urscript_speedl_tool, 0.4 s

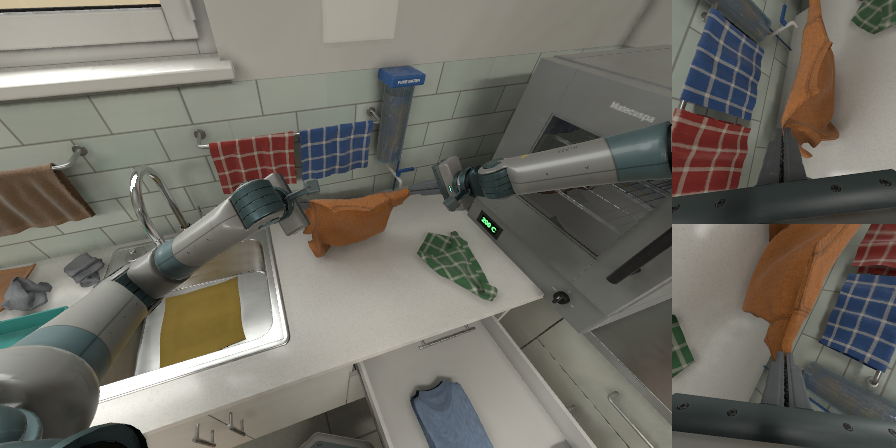R 235 483 627, -43 62 66, -45 -78 43, 2. L -86 458 528, 18 65 74, 51 59 -63, 2. Base. Head 8 45. Camera 1628, 0 71 71, 100 0 0

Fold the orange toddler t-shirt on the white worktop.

speedl(in_tool([0.040, -0.097, -0.027, 0.08, 0.03, 0.01]), a=5) # right
rq_move(244) # right
speedl(in_tool([-0.031, 0.110, -0.017, -0.09, -0.06, -0.01]), a=5) # left
rq_move(255) # left
set_base([0.000, 0.000, 0.000])
set_head([0.00, 0.00])
